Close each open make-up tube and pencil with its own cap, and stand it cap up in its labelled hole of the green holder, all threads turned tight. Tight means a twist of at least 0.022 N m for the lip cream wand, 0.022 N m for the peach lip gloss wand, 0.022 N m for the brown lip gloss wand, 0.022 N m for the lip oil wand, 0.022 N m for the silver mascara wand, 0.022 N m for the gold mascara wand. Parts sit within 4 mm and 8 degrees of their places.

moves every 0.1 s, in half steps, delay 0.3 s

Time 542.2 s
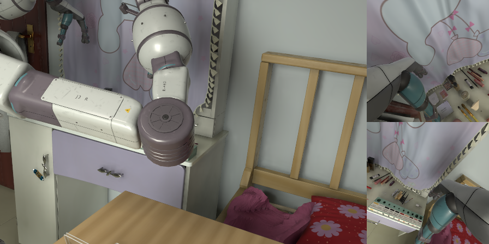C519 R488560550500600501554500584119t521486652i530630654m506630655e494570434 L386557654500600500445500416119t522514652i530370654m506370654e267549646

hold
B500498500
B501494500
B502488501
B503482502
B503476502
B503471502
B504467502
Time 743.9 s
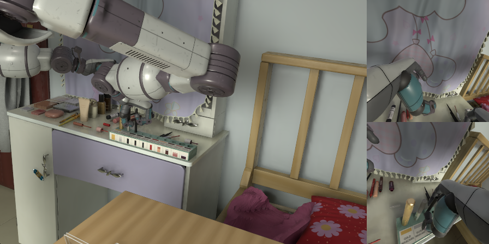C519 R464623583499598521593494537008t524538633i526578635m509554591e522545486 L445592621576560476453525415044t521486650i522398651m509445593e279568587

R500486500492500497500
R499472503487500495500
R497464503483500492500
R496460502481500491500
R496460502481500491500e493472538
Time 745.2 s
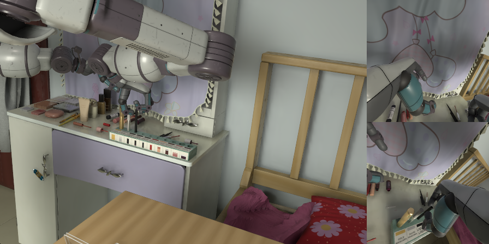C519 R464611583507600503592493538007t524538633i526578635m509554592e520538496 L445593621576560476453525415044t521486650i522398651m509445593e279568587

Rt500501500i500499500
Rt500504500i500495500
hold
Rt500504500i501495500
Rt500503500i501495500
Ri501495500
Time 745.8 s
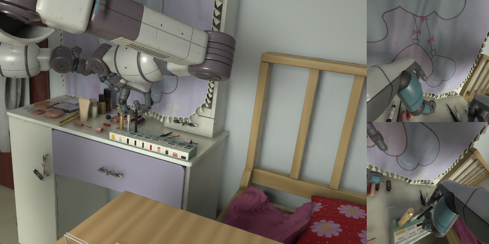C519 R464611583507600503592493538005t524539633i526577635m509554592e520538496 L445592621576560476453525415044t521486650i522398651m509445593e279568587

Rt500503500i500495500
R500502500t500502498i500497498
R500508500t502511494i502491494m500500497
R500514500t503518490i504484489m500499496
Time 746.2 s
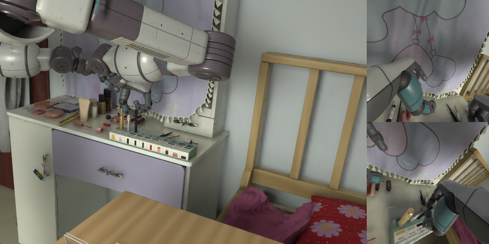C519 R464611583507600503592493538000t524543633i527571635m509554592e520538496 L445592621576560476453525415044t521486650i522398651m509445593e279568587

R500516500t503519489i504483489
R500518500t503520490i504482489m500500496
R502518499m500500496
Rm500500496
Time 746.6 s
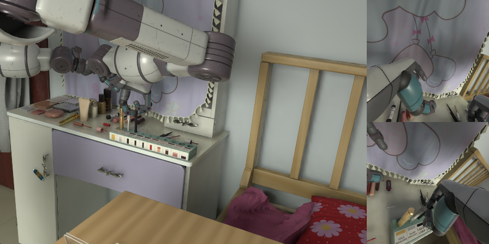C519 R464612583507600503592493538000t524545632i527569634m509554590e520539496 L445592621576560476453525415044t521486650i522398651m509445593e279568587

R502518499m500500496
hold
Rm500500496
hold
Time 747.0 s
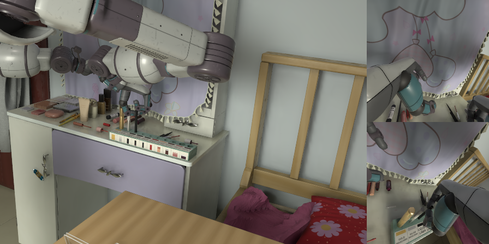C519 R464612583507600503592493538000t524545631i527569634m509553585e520539495 L444592621576560476453525415044t521486650i522398651m509445593e279568586

R502520499
Rm500502498
hold
hold
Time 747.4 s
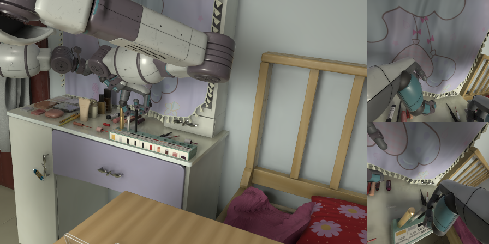C519 R464612583507600503592493538000t524545631i527569634m509554581e520539495 L444592621576560476453525415044t521486650i522398651m509445593e279568586

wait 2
R500502500t501510496i502490495
Rt500500501i500499500
R501504502t500499500i500501500
hold
Rt500499500i500501500
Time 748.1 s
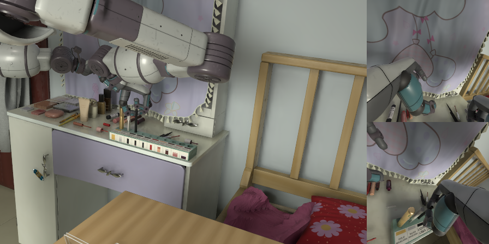C519 R464612583506600503592493538000t524545632i527569634m509555579e520539495 L444592621576560476453525415044t521486650i522398651m509445593e279568586

Rt501499500i500501500
Rt500496500i499504500
Rt500495500i499504500
Rt500496500i499504500m500500502
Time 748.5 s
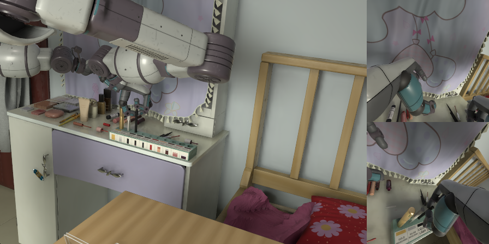C519 R464612583507600503592493538000t524543632i527571634m509555579e520539495 L445592621576560476453525415044t521486650i522398651m509445593e279568587

Rt500499501i499503501m500499507
Rm500498509
R501498497t500498501i499504501m500499509 L500498496499498503500
R504490498t500494501i499507500m500500507 L501494487496496506500
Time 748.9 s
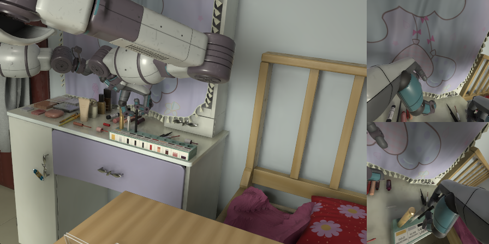C519 R464613583507600503592493538006t524539632i527575634m509555580e519539495 L445592621576560476453525415044t521486650i522398651m509445593e279568587

R515478495500504500500t500490501i499510500 L502486471491488515500
R533466490501510502500t500489500i498511500m500501503 L503476453485480524500
R557462481502518504500t500488502i498511502e525476463 L506472440480472533500
R584466472501524506500t497489508i498510507m500500501e532472444 L510472434478468538500
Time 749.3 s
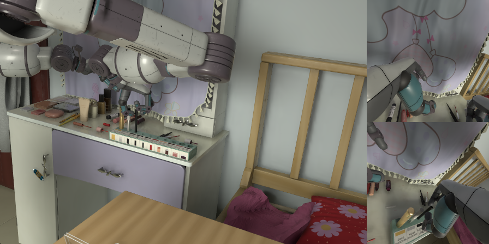C519 R465611583507600503592493538011t524536633i526581635m509554591e520539495 L445592619575562476454522414044t521486650i522398651m509445593e279568586

R600474469501528506500t496489514i497509512e534476434 L514480437478464540500
R608480467501530506500t498492513i498506512e532480429 L518488442481462541500
R607484466501530506500t499496508e528482431 L523498448483460540500
R607482466502530505500t500498504i500503504e526478431 L529500457486458541500e652512522
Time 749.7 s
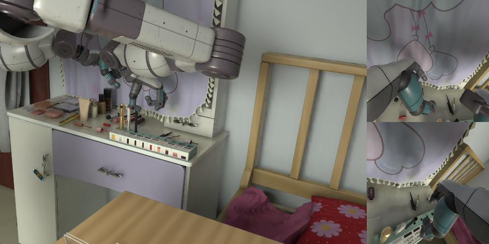C519 R477604579504600503597495526033t522521638i523595640m509555593e524535488 L445587608564574480470501405044t521486650i522398651m509445593e287573587

R605484466502530505500t497498502e522480436 L531512462486456541500e660510515
R608482467501530506500t499500500e519480439 L536516469489454540500e661506503
R594484469499526507500t501501499e515484450 L535522476491460535500e640504495
R571488477500520504500t502500500e510488463 L530520484494470527500e607492499
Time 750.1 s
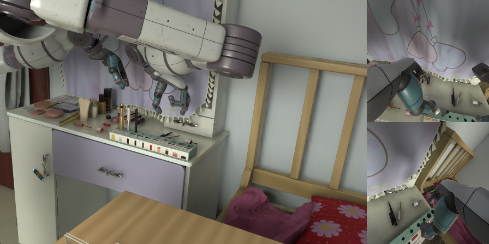C519 R498601572500600504600500505042t521515650i522601651m509554593e530531474 L449587599548587487500485401044t521486650i522398651m509445593e312577591

R548490485501514502500t501499500e505492476 L526518489498478521500e570446535
R543492488500512500500t499499501e504492481 L521516493498480516500e551400565
R543492488500512500500t499499500 L519514498498480516500e548378573
R557494481499516503500 L523528498497474519500e568376560
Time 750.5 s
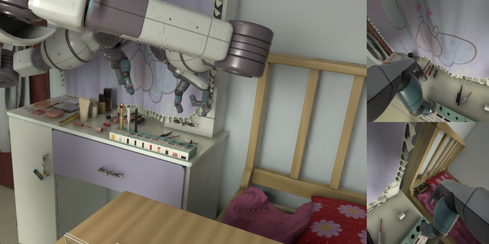C519 R514598567496600504599504489042t521515650i522602651m509554593e534527463 L454591595534594491525482405044t521486650i522398651m509445593e338578591

R575490476500522504500 L537540499497466523500e596374543
R590484471501526506500 L547548503499460527500e623380520
R599484467499528507500 L556558508502456530500e641402492
R601484466499528507500 L561570514505452531500e648434465
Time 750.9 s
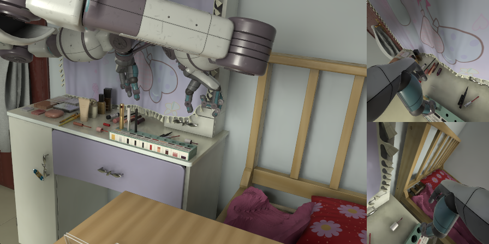C519 R523597564496600504598505480044t520514650i522602651m509554593e534526459 L458595594524597495542485410044t521486650i522398651m509445593e349557603

R594484471498526505500 L564582520506454528500e646468440
R579486476500522504500 L558586522509458525500e631498425
R556488484499516503500 L546582521508468518500e604520423
R535494489498510501500 L532572514508478512500e574532434
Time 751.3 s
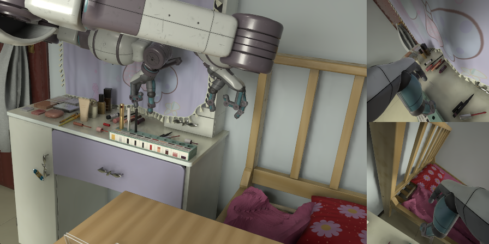C519 R542593558492600505592510462044t520514650i522602651m509554593e536523453 L467607596505600501569497427044t521486650i522398651m509445593e375538603

R514494496 L517546508504488505500
L505526502
L499510503
hold
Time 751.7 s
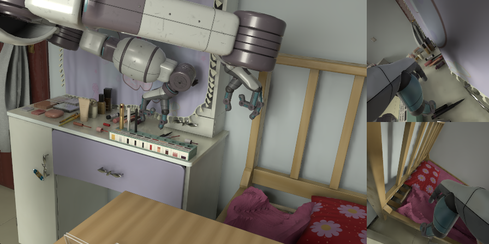C519 R555591554489599505586512451044t520514650i522602651m509554593e536521451 L477625601489599505584512447044t521486650i522398651m509445593e398540588

hold
hold
hold
L500502500
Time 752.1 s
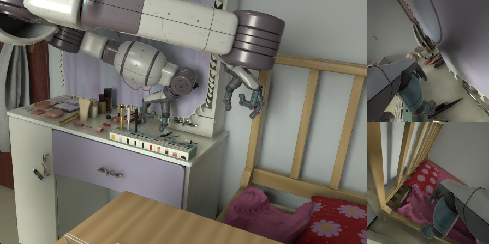C519 R555591554490599505586511451044t520514650i522602651m509554593e536521451 L477627601490599506585512448044t521486650i522398651m509445593e400542586

L501506497500502500500
L501508497
L501510497
L500508500
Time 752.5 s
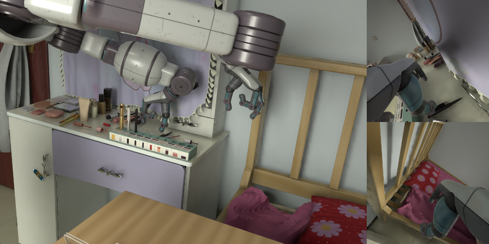C519 R555591554490599505586511451044t520514650i522602651m509554593e536521451 L477627601490599506585512448044t521486650i522398651m509445593e399542586

L500510500
L500508500
L500510500
L500508500
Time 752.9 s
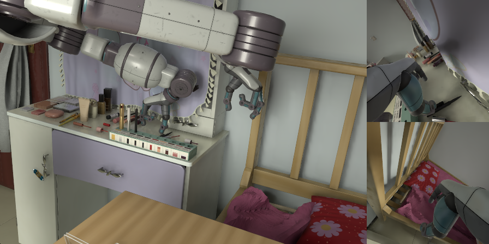C519 R555591554490599505586511451044t520514650i522602651m509554593e536521451 L477629601490599506584512447044t521486650i522398651m509445593e400543586

L500506500
L500504500
L500506500
L500506500
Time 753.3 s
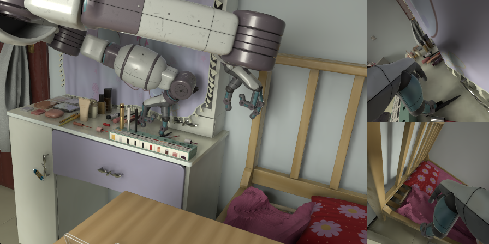C519 R555591554490599505586511451044t520514650i522602651m509554593e536521451 L477630601490599506584512447044t521486650i522398651m509445593e400544585

L500506500
L500500500t504501500
Lt500501499
Lt503501499
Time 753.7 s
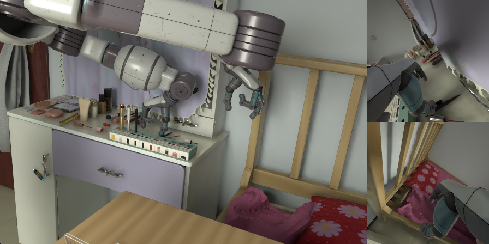C519 R555591554490599505586511451044t520514650i522602651m509554593e536521451 L478631601490599506584512447044t521486650i522398651m509445593e400544585

Lt498500500
Lt499499500
hold
L498500501
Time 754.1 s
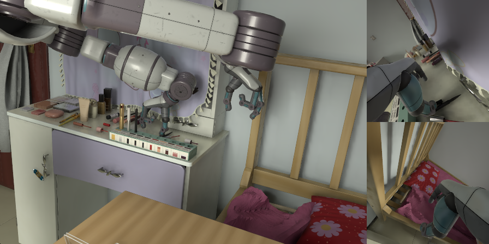C519 R555591554490599505586511451044t520514650i522602651m509554593e536521451 L478631601490599506584512447044t523487649i522398651m509445593e400544585

L496500502
L493502505
L490502507t502501501
L484504509501500502500t500500501
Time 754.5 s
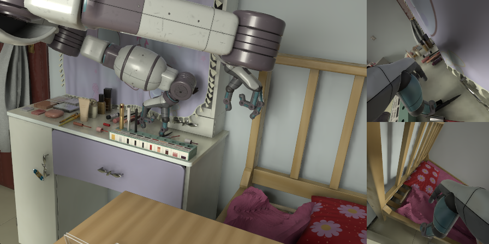C519 R555591554490599505586511451044t520514650i522602651m509554593e536521451 L477631601490599506584512447044t521486650i522398651m509445593e400544585

L481502511t502499500
L476502515t503500500
L473504518t498500499
L475502518500500500500t501500500
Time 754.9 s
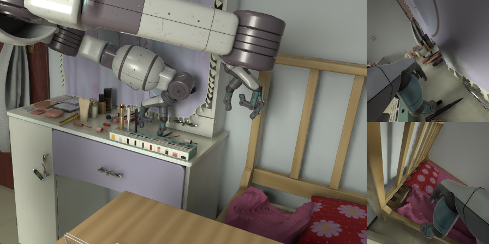C519 R555591554490599505586511451044t520514650i522602651m509554593e536521451 L475631602490599506584512447045t522487650i522398651m509445593e398544586

L475502518t496499499
L476502515t500500499
L481502511t500498499
L486500508t498498499
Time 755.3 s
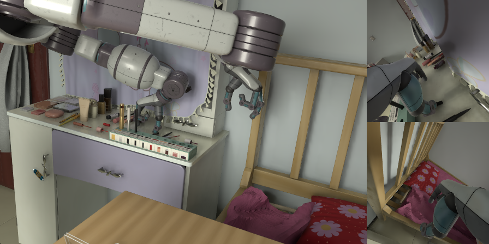C519 R555591554490599505586511451044t520514650i522602651m509554593e536521451 L470631605490599506584512447044t523486650i522398651m509445593e393545590

L492500506t497497499e494492507
L493500505t496499500
Lt499502502
hold
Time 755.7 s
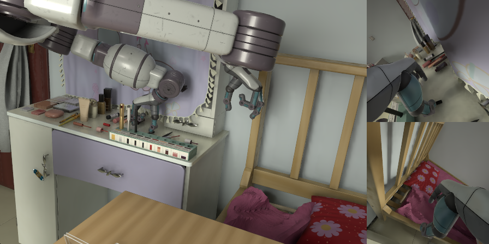C519 R555591554490599505586511451044t520514650i522602651m509554593e536521451 L467631607490599506584512447042t521484648i522398651m509445593e389545592

L500496500t500501501
L500492500t500501500
L500492500
L500494500
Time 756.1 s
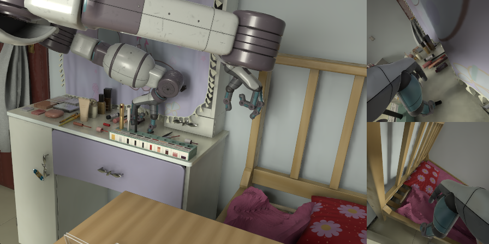C519 R555591554490599505586511451044t520514650i522602651m509554593e536521451 L466631608490599506584512447043t518485650i522398651m509445593e389544593

L500496500
hold
hold
hold
